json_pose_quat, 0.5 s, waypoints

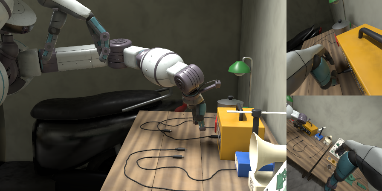R 495 -487 427, 0 0 -100, 100 0 0, 119, tips 21 -14 152, 30 130 154, 6 130 155. L 904 32 63, 18 -10 -98, -7 -99 9, 12, tips 24 -35 133, 26 -81 135, 9 -54 92. Base. Camera 659 -1546 558, 1 98 -22, 100 -1 0
{"right": {"position": [0.495, -0.487, 0.427], "rotation": [0.001, -0.707, -0.707, -0.001], "gripper": 0.119, "thumb": [0.021, -0.014, 0.152], "index": [0.030, 0.130, 0.154], "middle": [0.006, 0.130, 0.155]}, "left": {"position": [0.904, 0.032, 0.063], "rotation": [0.047, 0.994, -0.029, 0.090], "gripper": 0.012, "thumb": [0.024, -0.035, 0.133], "index": [0.026, -0.081, 0.135], "middle": [0.009, -0.054, 0.092]}, "base": [0.000, 0.000, 0.000]}

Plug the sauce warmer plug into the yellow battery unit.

{"right": {"position": [0.494, -0.486, 0.427], "rotation": [0.000, -0.707, -0.707, 0.000]}, "left": {"position": [0.825, 0.119, 0.069], "rotation": [0.033, 0.991, -0.095, 0.086], "thumb": [0.025, -0.036, 0.133]}}
